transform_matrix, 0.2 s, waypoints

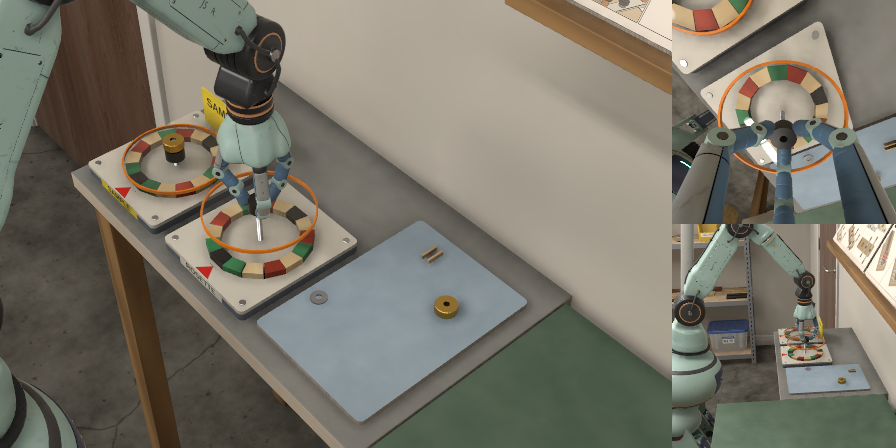R 431 100 93, 1 -1 -100, 59 -81 1, 24, tips 0 -20 146, 17 10 146, -17 10 146. Base. Camera -82 -757 1002, 43 58 -69, 80 -60 -1
matrix: 0.809 0.587 0.006 0.431 0.587 -0.809 -0.007 0.100 0.001 0.009 -1.000 0.093; gripper: 0.024; thumb: 0.000 -0.020 0.146; index: 0.017 0.010 0.146; middle: -0.017 0.010 0.146
base: 0.000 0.000 0.000

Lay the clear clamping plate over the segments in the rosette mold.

matrix: 0.810 0.587 0.000 0.429 0.587 -0.810 -0.008 0.100 -0.005 0.006 -1.000 0.089; gripper: 0.009; thumb: 0.000 -0.011 0.142; index: 0.005 0.003 0.140; middle: -0.004 0.003 0.140
